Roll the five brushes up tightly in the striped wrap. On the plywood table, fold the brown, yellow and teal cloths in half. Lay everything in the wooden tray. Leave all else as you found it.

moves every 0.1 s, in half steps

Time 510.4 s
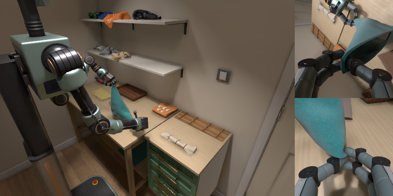C528 R470685502465553578589491546000t500498642i512508645m488502643e438618409 L435617523566574488431566528000t500507643i512493645m488494645e355618479

hold
hold
hold
hold
hold
hold
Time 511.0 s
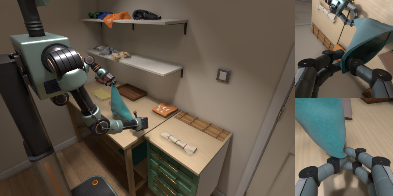C528 R470685502465553578589491546000t500498642i512508645m488502643e438618409 L435617523566574488431566528000t500507643i512493645m488494645e355618479

R502494493499498496500 L496500498497498500500
R508490485498498494500 L496504498494494502500
R514484474495498494500 L493510498491488505500
R521478463492496491500 L493512498487484506500
R524472460492494488500 L493514498484482506500
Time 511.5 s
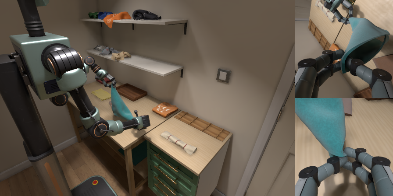C528 R474681496467558574587488549000t500498642i512508645m488502643e438618404 L434619523565575488426566516000t500507643i512493645m488494645e354619479

R521472463494496490500 L492514500485482508500
R519470464492496491500 L492514500485482508500m500516492
R518468466492496491500 L492516500485482508500
R516468467492496488500 L492516500484482509500
R515466465492494488500 L492516500483482507500
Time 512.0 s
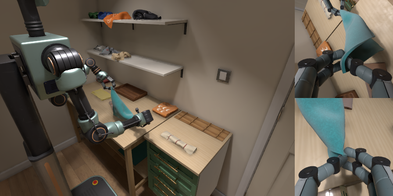C528 R479674487470566569584484552000t500498642i512508646m488502643e439618395 L433624523561578488421561496000t500507643i512493645m488494645e353619478

R513464467491494490500 L492514500484482506500
R513462470492496491500 L492514500485482508500
R512462471494496490500 L492514500485482508500
R510460469492494488500 L492516500485482508500
R507458472491494490500 L492516500485482508500
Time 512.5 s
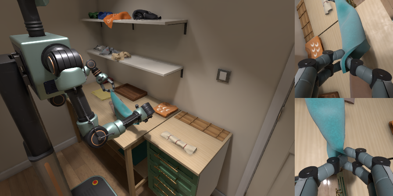C528 R483663478474575561579479558000t500498642i512508646m488502643e441617387 L431629523558581486420552472000t500507643i512494645m488494645e351619479

R504458475492496491500 L492514500485482508500m500516492
R501458480494496490500 L492514500485482508500
R498458483492496488500 L492514500485482508500
R497456484491496490500 L492514500484482506500
R495454486491494490500 L490514501484482506500
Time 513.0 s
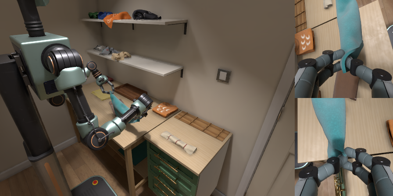C528 R484652473480582554574476563000t500498642i512508646m488502643e443616382 L429633523554582484423541451000t500507643i512494645m488494645e348619480

R494454487492494491500 L491516502485482508500
R492452485494496490500 L493516501485482508500
R491452487492496488500 L492514500485482508500
R491454487492496491500 L490514498485482508500
R493464493495496494500 L492510500488486505500
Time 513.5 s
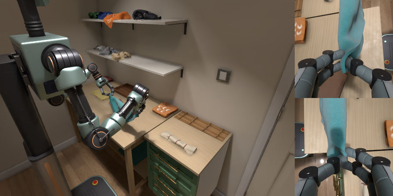C528 R482640469486587548569474567000t500498642i512508646m488502643e444615382 L427638523552584481430528434000t500507643i512494645m488494645e346620482

R495478497496496496500 L494506500494492502500
R496488498
hold
L499498499500500500500
hold
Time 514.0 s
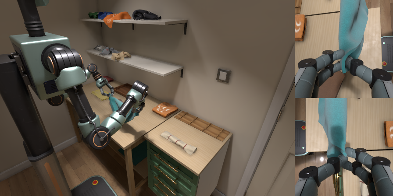C528 R482638469486587547568474569000t500498642i512508646m488502643e445615382 L427638524551584481432526432000t500507643i512494645m488494645e345620482

hold
hold
hold
hold
hold
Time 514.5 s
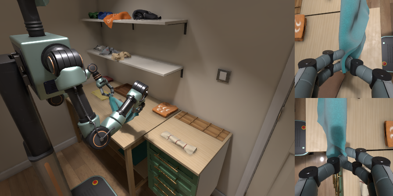C528 R482638469486587546568474569000t500498642i512508646m488502643e445615382 L427638524551584481432526432000t500507643i512494645m488494645e345620482

hold
hold
R497498500
hold
hold
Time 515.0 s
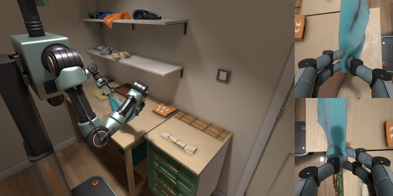C528 R482638469486587547568474569000t500498642i512508646m488502643e445615383 L427638524551584481432526432000t500507643i512494645m488494645e345620482

hold
hold
hold
hold
hold
